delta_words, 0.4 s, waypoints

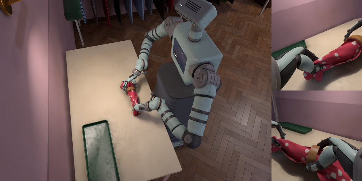R -39 1082 789, 4 78 -63, -95 -17 -27, 57, tips 13 5 105, 18 74 106, 3 75 105. L 1 1090 646, -21 88 43, 96 10 27, 0, tips 13 -32 104, 17 -44 105, 4 -44 105. Base. Camera 1133, 0 81 59, 100 0 0

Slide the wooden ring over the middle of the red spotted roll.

R left 7 up 1 away 22 tipnear 2 tipleft 7 close 15t501527496i500483499m500489499 L right 0t500493498i500506498m500502499 B500500500
